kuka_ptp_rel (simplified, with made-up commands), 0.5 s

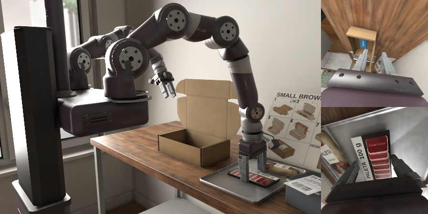R joints 20 53 34 74 11 13 -121, 468 -324 23, 10 1 -99, -99 -1 -10, 94. L joints 18 68 -10 62 -149 -76 60, 580 243 241, -4 -53 -85, 100 -1 -4, 38. Torso joints 859. Base. Camera -330 -828 411, 61 78 -16, 78 -62 -3

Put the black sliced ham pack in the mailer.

R: PTP_REL {A1 -1.06, A2 4.95, A3 -4.85, A4 -3.84, A5 -9.19, A6 8.78, A7 9.88}
L: PTP_REL {A1 0.03, A2 -0.15, A3 0.04, A4 0.21, A5 0.02, A6 0.09, A7 -0.09}
